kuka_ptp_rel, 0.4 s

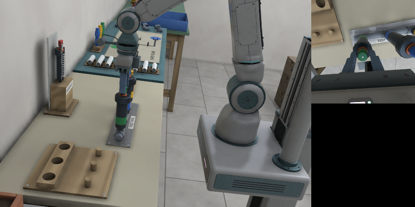R joints 5 10 3 117 0 53 5, 463 -10 1019, 0 1 -100, -11 -99 -1, 33. Torso joints 505. Camera 389 1003 1469, -3 -90 -44, -99 -2 12

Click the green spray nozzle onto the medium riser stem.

PTP_REL {A1 0.03, A2 -2.79, A3 -0.03, A4 -3.05, A5 0.21, A6 5.81, A7 -0.14}
GRIP(73.0)
